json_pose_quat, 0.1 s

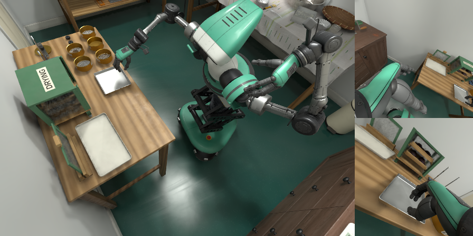R 609 -268 70, 24 4 -97, 96 13 25, 22, tips 15 29 125, 24 65 125, 7 66 125, -10 41 66, -21 39 59. L 244 286 432, 45 -63 -63, -66 -72 24, 96, tips 15 12 123, 21 -106 124, 4 -106 125, -13 -107 122, -28 -104 102. Base. Camera 699 576 891, -27 -43 -86, -91 41 8
{"right": {"position": [0.609, -0.268, 0.070], "rotation": [0.080, 0.651, 0.749, 0.095], "gripper": 0.022, "thumb": [0.015, 0.029, 0.125], "index": [0.024, 0.065, 0.125], "middle": [0.007, 0.066, 0.125], "ring": [-0.010, 0.041, 0.066], "little": [-0.021, 0.039, 0.059]}, "left": {"position": [0.244, 0.286, 0.432], "rotation": [0.252, 0.859, -0.280, 0.347], "gripper": 0.096, "thumb": [0.015, 0.012, 0.123], "index": [0.021, -0.106, 0.124], "middle": [0.004, -0.106, 0.125], "ring": [-0.013, -0.107, 0.122], "little": [-0.028, -0.104, 0.102]}, "base": [0.000, 0.000, 0.000]}

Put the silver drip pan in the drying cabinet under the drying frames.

{"right": {"position": [0.599, -0.272, 0.065], "rotation": [0.068, 0.653, 0.750, 0.081], "gripper": 0.021}}
